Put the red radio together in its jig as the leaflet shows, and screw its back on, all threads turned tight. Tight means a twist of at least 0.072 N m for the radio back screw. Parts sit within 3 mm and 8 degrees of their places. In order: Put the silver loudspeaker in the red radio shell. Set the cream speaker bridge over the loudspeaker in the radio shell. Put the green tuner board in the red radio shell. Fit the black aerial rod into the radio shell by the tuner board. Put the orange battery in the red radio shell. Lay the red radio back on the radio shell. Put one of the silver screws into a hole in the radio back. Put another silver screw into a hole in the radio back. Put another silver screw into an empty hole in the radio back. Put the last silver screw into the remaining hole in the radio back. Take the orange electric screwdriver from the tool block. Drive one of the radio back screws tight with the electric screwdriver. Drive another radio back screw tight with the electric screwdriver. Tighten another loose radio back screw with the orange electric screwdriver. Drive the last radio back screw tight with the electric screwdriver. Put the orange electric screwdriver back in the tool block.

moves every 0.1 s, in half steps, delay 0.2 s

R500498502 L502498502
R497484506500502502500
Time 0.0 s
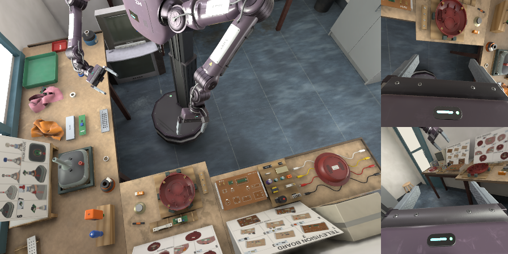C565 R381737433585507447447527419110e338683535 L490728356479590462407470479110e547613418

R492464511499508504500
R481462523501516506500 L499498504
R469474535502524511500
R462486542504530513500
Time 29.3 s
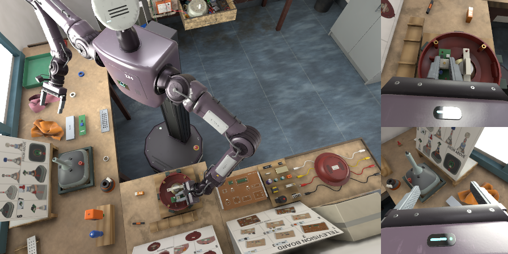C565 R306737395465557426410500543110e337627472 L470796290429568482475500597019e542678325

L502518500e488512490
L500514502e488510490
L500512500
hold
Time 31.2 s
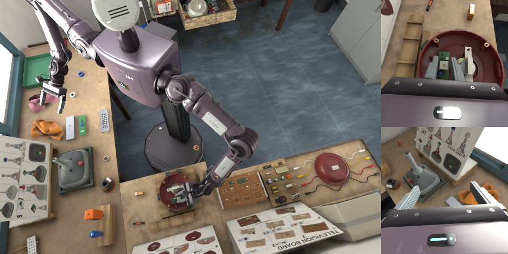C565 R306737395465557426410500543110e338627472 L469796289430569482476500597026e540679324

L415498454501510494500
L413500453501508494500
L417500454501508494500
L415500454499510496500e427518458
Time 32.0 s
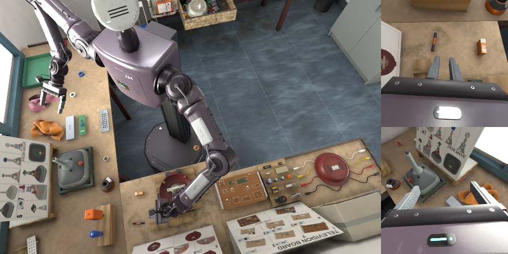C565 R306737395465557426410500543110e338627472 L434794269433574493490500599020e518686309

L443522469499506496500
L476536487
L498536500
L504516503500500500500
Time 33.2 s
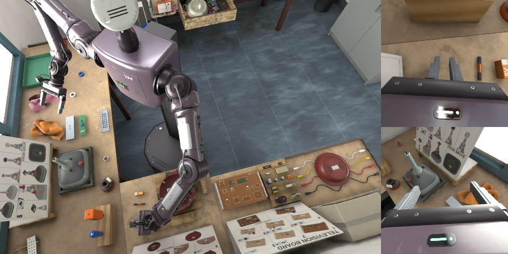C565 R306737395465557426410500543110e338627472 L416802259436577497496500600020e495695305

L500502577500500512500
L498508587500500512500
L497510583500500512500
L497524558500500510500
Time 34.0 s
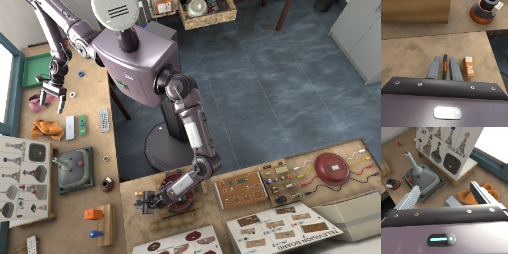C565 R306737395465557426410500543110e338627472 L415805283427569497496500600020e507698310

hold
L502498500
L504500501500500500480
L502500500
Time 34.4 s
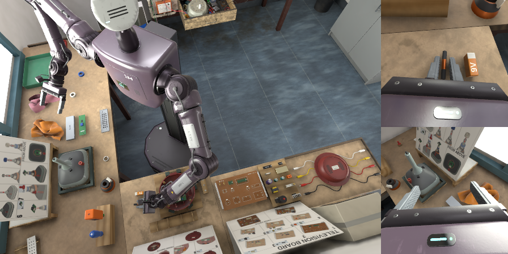C565 R306737395465557426410500543110e338627472 L415810283427568497496500600020e505701311

hold
hold
hold
hold
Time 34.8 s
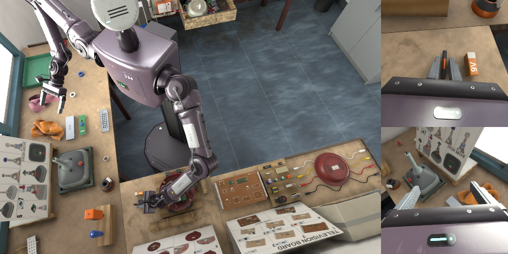C565 R306737395465557426410500543110e338627472 L415810283427568497496500600010e505701311

L502494500
L502474500
L508452500
L533444500500496500500
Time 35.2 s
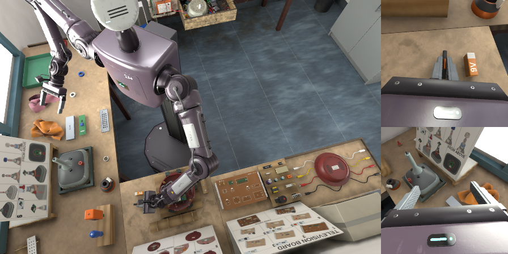C565 R306737395465557426410500543110e338627472 L415809283427568497496500600008e505701311

L561448501500494500500
L581460501500492500500
L592470499500492500500
L596474500502490502500
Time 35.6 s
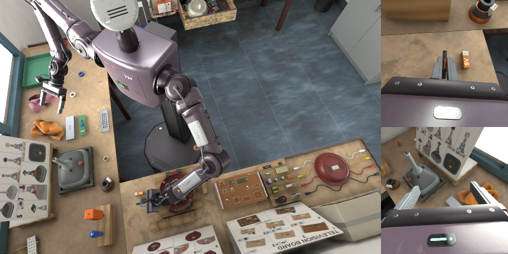C565 R306737395465557426410500543110e338627472 L424798283427569494492500600008e516693311

L594474499502490502500
L594474499500492500500
L594476499500492500500
L594476499500490500500
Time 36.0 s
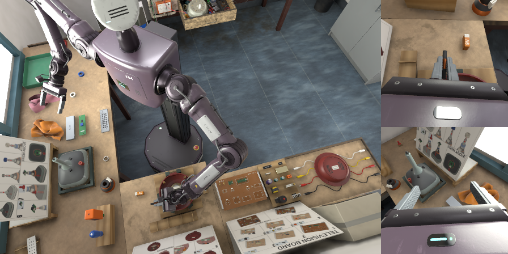C565 R306737395465557426410500543110e338627472 L444792283428568489485500599008e530684317

L592478499500490500500
L586490500500492500500
L571506501500494500500
L541526500
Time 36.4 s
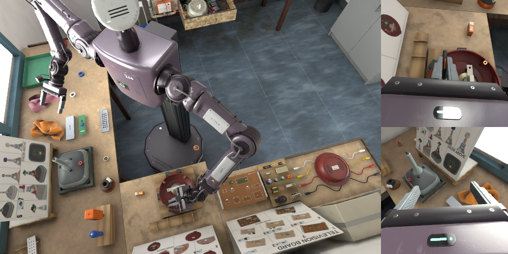C565 R306737395465557426410500543110e338627472 L465787282429568484478500597008e541676324

L514538501500498500500
L500528502
L500510502
hold
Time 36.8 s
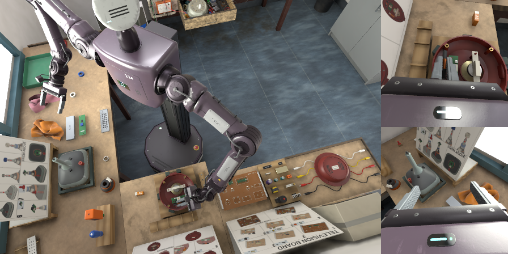C565 R306737395465557426410500543110e338627472 L472793283429568483476499597008e542677325

hold
hold
hold
L500512500
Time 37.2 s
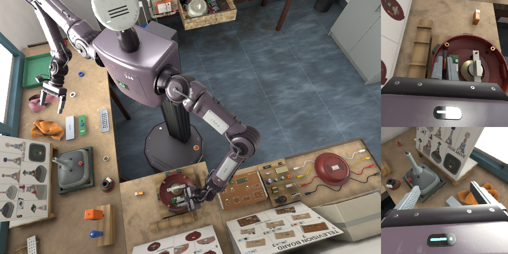C565 R306737395465557426410500543110e338627472 L472794283429568482475500597008e541678325

L500526500e481518484
L500526500
L500518498498500498500
L500518502
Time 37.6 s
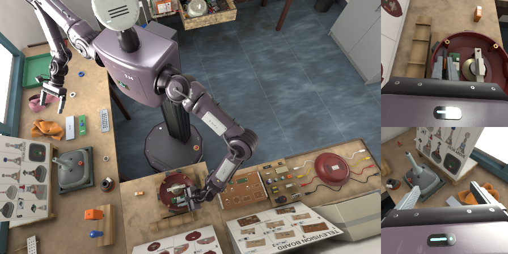C565 R306737395465557426410500543110e338627472 L472798282429568482476500597008e539680323

L498516502
L496516501
L498518502
L498520502
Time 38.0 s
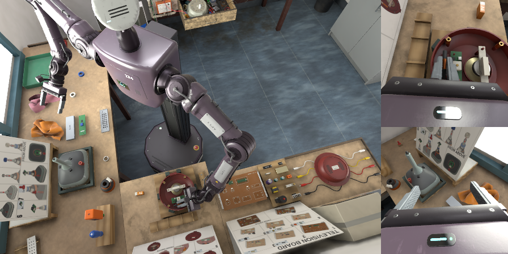C565 R306737395465557426410500543110e338627472 L472801282430569482476501597009e537682322

hold
L500512502
L502504502
L502498502
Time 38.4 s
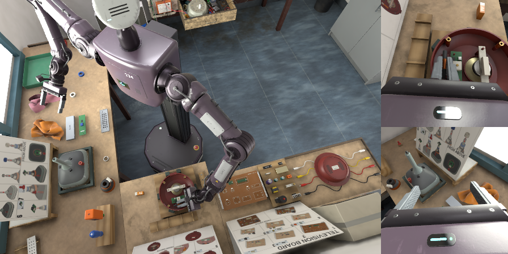C565 R306737396465557426410500543110e337628472 L472801282429568481475501597009e537683322

L504490503
hold
L501492504
hold
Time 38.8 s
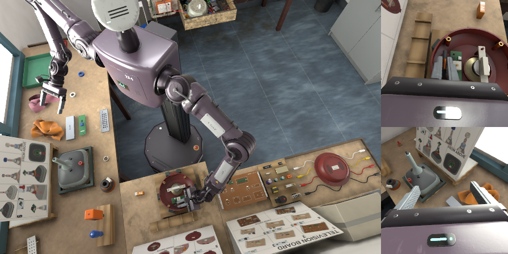C565 R306737395465557426410500543110e338628472 L472800282430569482476500597009e538682322

hold
hold
L502502500
L502506500502500502510
L502504502500500502507
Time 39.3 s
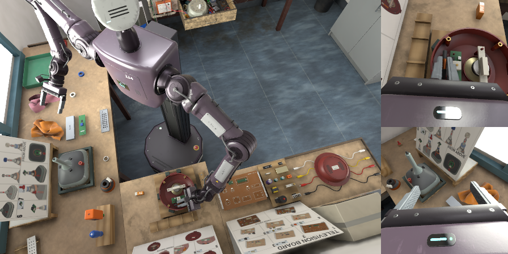C565 R306737395465557426410500543110e338627472 L472800282430569482476501597009e538681322

hold
hold
L500496502
L500478502
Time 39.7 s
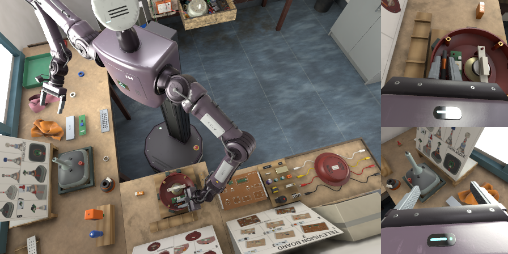C565 R306737395465557426410500543110e338627472 L472801282429569482475500597019e537682322

L496458501500500498511
L472456509501502496500
L444466518501504492500
L421482522502504490500
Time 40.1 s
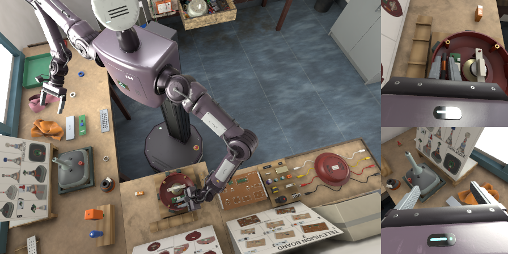C565 R306737395465557426410500543110e338627472 L472796282430569482475500597016e540679324

L410494524502504490500
L407500527502504488500
L410500526502504488500
L410500526502504488500e454518465
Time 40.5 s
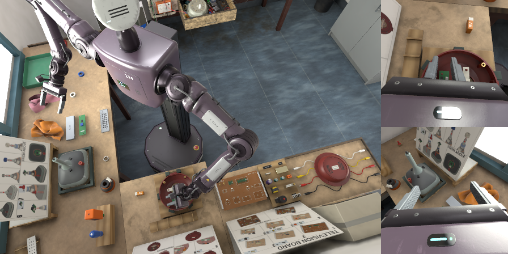C565 R306737395465557426410500543110e338627472 L456792287434574485478500598027e538678322

L410498526502504488500e444520461
L410498526502502488500e438520462
L410500526502502488500
L414506525502504490500
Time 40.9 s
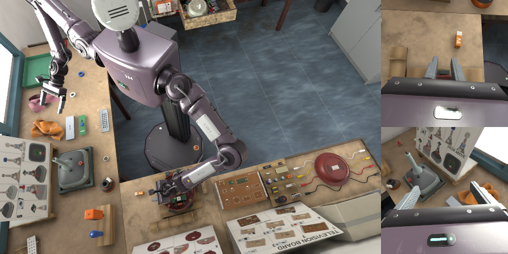C565 R306737395465557426410500543110e338627472 L436792292441580488481501598027e528682314

L425516520502504490500
L457530514
L487538506
L506528501
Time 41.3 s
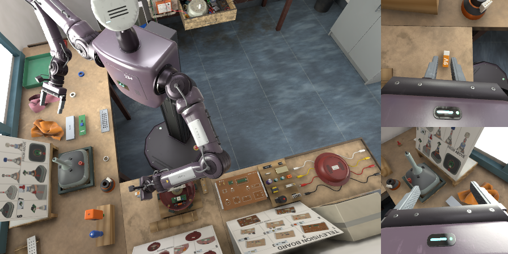C565 R306737395465557426410500543110e338627472 L417794297447585491484500599027e513688308

hold
L504500501
hold
L500502500
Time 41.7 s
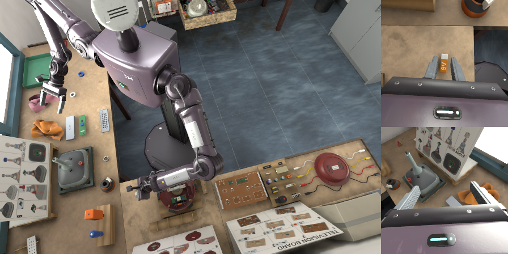C565 R306737395465557426410500543110e338627472 L415799297448585491484500599027e509691307

L500514500
L502530500500502500500
L502534502
L502530500
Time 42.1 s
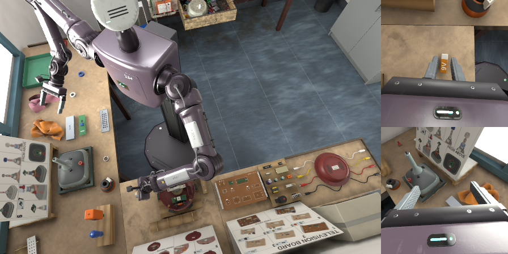C565 R306737395465557426410500543110e338627472 L415801297448585491484500599027e509692308

L502518502
hold
hold
L504498501500500500473
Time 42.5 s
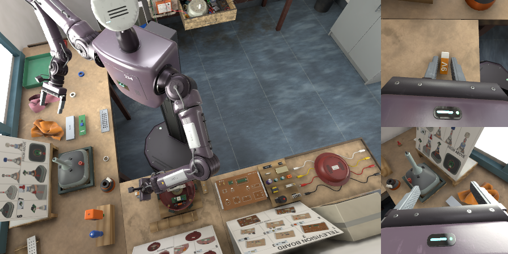C565 R306737395465557426410500543110e338627472 L415807297448585492485500599027e506696308

hold
hold
hold
L502494500
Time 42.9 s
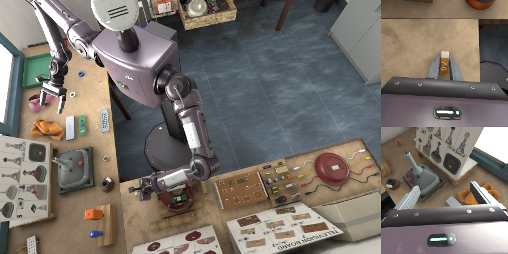C565 R306737395465557426410500543110e338627472 L415807297448585492485500599017e506695308

L502470500
L504444501500498500500
L520438500500486500500
L536448501500474500500
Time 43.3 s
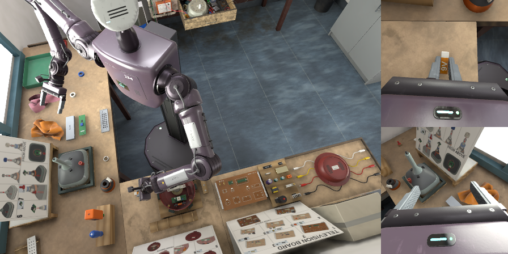C565 R306737395465557426410500543110e338627472 L415803297448585491484500599016e507694308

L549468501500468502500
L555484500500464502500
L557490499500464500500
L555490500500464500500
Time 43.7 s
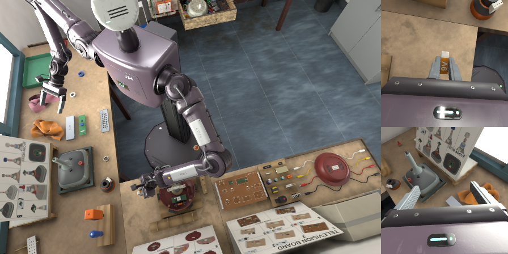C565 R306737395465557426410500543110e338627472 L423794297451585481465500594016e517688310

L555492500500462500500
L557492502500462500500
L557490502500462500500
L557490502500462500500
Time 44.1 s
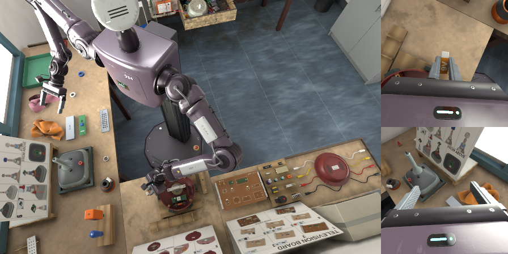C565 R306737395465557426410500543110e338627472 L435792297458585468440500580016e526686314

L557492502500464500500
L557492501500464500500
L558492503500462500500
L558490503498462500500
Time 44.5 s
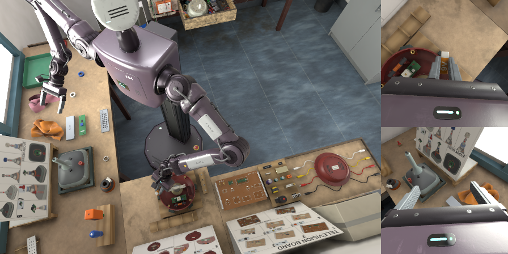C565 R306737395465557426410500543110e338627472 L447790297468585458420500560016e533684318

L558490503498464500500
L557490502500464500500
L558490505500462500500
L558490505500462500500
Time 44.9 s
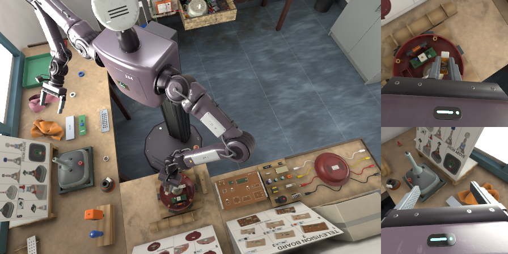C565 R306737395465557426410500543110e338627472 L460788298482585450406500535016e537682322

L558492505500464500500
L560492505500464500500
L560490505500462500500
L558492505500462500500
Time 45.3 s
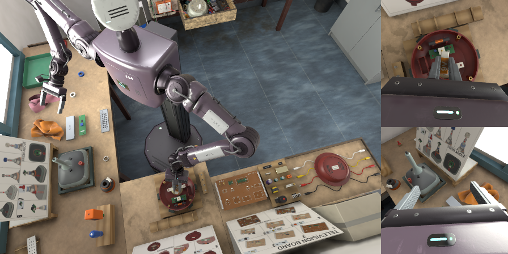C565 R306737395465557426410500543110e338627472 L473786298496585447400500507016e541679325

L552508506500466500500
L546524507500472500500
L528540503500482500500e486520489
L512548502e475526481
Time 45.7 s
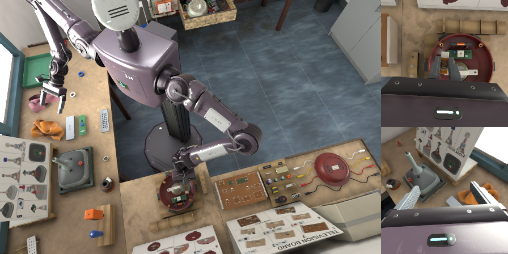C565 R306737395465557426410500543110e338627472 L485787299510585448402500480016e543676327

L500532502e480520486
L500510502e494508497
hold
hold
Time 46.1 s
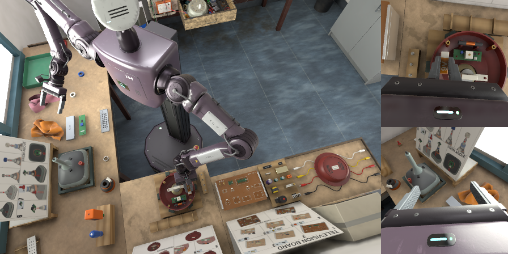C565 R306737395465557426410500543110e338627472 L487794299513585449403500475016e540681324

hold
hold
L500506500503502496500
L500512500508502491500
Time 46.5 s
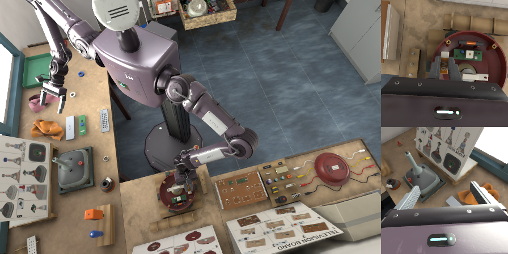C565 R306737395465557426410500543110e338627472 L487794300513585449403500475016e540681324

L502514500510500492500
L502512500510500492500
L502510502
L502508500
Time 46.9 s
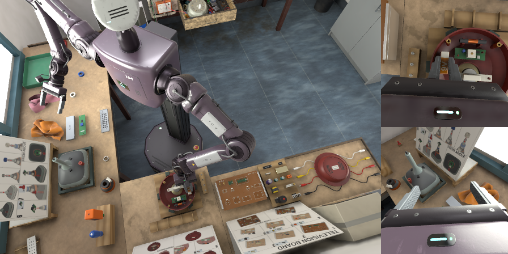C565 R306737395465557426410500543110e338627472 L487797299517587453403506476016e538683323

L500506498498500502500
L498504498497500504500
L498504500495500505500
L500504500493500507500
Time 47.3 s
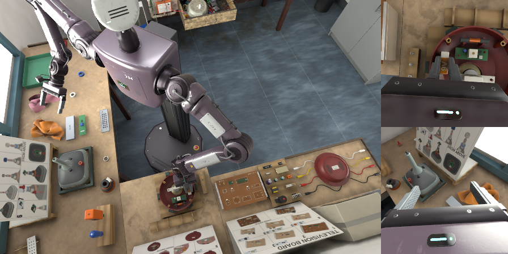C565 R306737395465557426410500543110e338627472 L487799299518587454403507476016e536685322

L502504502493500507500
L504502503493500507500
L503506505495500507500
L503508505495500507500
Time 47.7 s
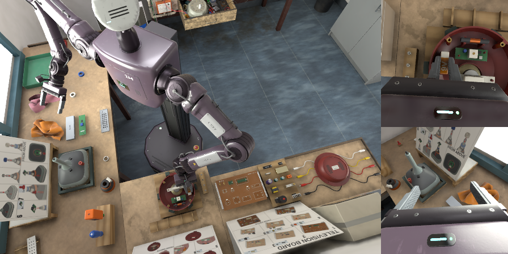C565 R306737395465557426410500543110e338627472 L487800299514585450403502476016e537684323

L504506503
hold
hold
L504504503500500500510
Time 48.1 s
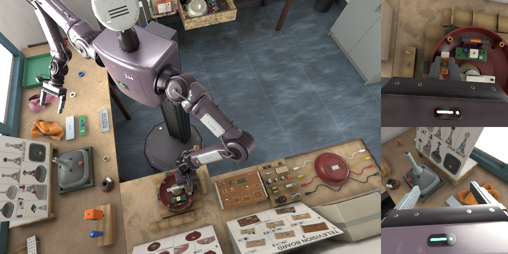C565 R306737395465557426410500543110e338627472 L487801299511584447403497476016e538684323

L504504503500500500507
hold
hold
hold
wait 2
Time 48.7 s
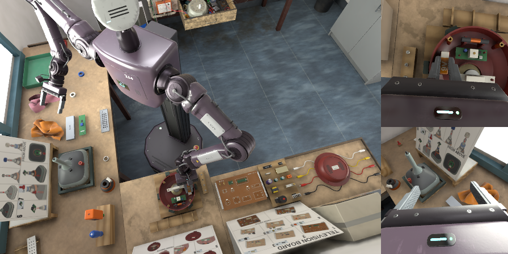C565 R306737395465557426410500543110e338628472 L487801299511584447403497476016e538684323

hold
L500490502
L500472502
L502456500
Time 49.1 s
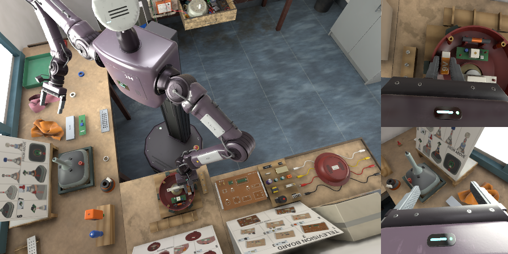C565 R306737395465557426410500543110e338627472 L487801299511584447403498476023e537685323

L502446500
L502446500
L502454500
L500472500
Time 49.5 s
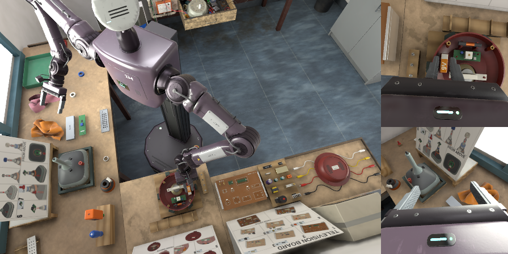C565 R306737395465557426410500543110e338627472 L487791299511584447403497476023e541679325

L500488502
hold
hold
hold
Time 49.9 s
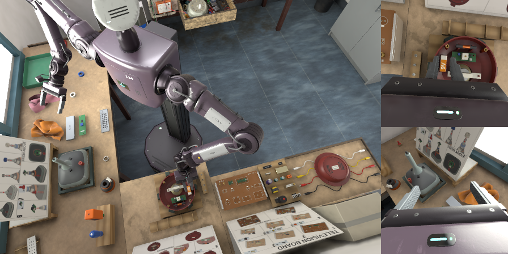C565 R306737395465557426410500543110e338627472 L487786299511584447403497476023e544675327

hold
hold
L504500503
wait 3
B499503502
B495512510
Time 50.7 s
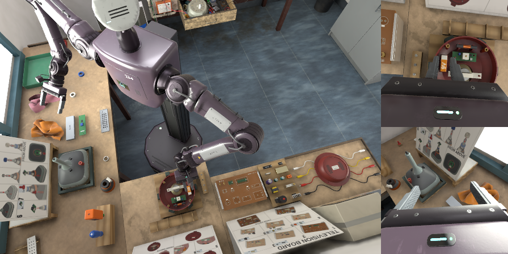C565 R306737395465557426410500543110e338627472 L487786300511584447403498476023e544675327

B489525520
B483538529
B478547536
B475552540
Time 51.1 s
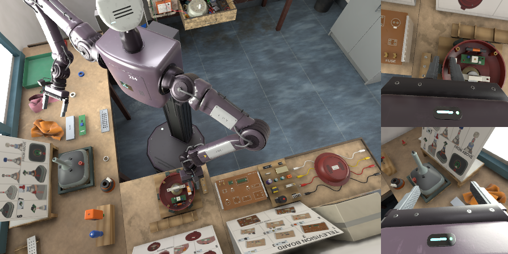C565 R313738389468557424408501539110e342627468 L498786301514584448404498472023e552675330

B474554542
B475553542
B478548538
B482540532
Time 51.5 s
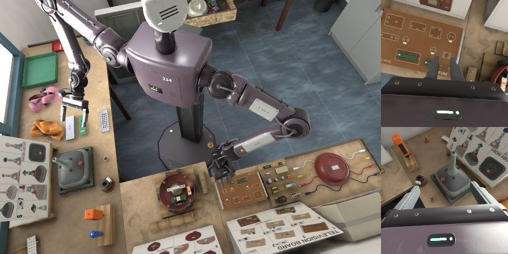C565 R346737371477557421404500527110e361627454 L540787306519584450408497460023e586675341

B486529523
B492517514
hold
hold
